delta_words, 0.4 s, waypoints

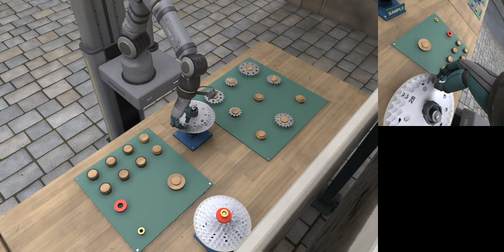R -4 757 656, 27 94 20, -75 33 -57, 13, tips 12 34 104, 18 60 105, 3 61 105. Base. Camera 892, 1 77 64, 100 -1 0

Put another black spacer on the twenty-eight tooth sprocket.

R left 4 up 7 near 4 tipnear 2 tipleft 3 close 1t500499500i501500500m500500501 B500500500
